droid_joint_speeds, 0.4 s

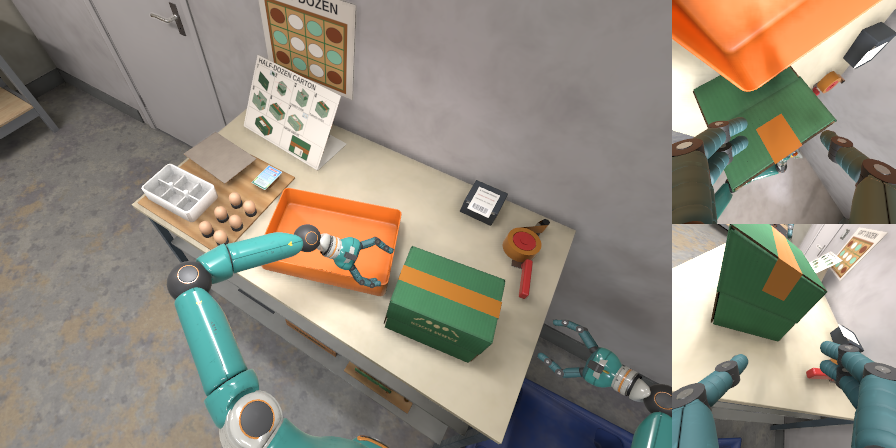R joints 57 59 -4 73 113 -78 -12, 614 -281 149, 30 85 -43, 82 0 58, 79, tips 0 -49 145, 12 47 146, -12 48 146. L joints 97 89 -79 102 -30 34 -16, 577 190 176, 36 -78 -51, 82 1 58, 80, tips 0 49 146, 12 -48 146, -12 -48 147. Torso joints 405. Base. Camera 82 46 1117, 49 29 -83, 50 -87 -1

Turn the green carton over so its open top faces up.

[-0.03, 0.01, 0.02, 0.05, 0.01, 0.01, 0.02, 0.37, 0.000, 0.000, 0.000, 0.000, 0.000, 0.000, 0.000, 0.000, 0.000, 0.00, 0.03, 0.00, 0.04, 0.00, -0.01, 0.01, 0.36, 0.000, 0.000, 0.000, 0.000, 0.000, 0.000, 0.000, 0.000, 0.000, 0.000, -0.035, 0.005, -0.026]
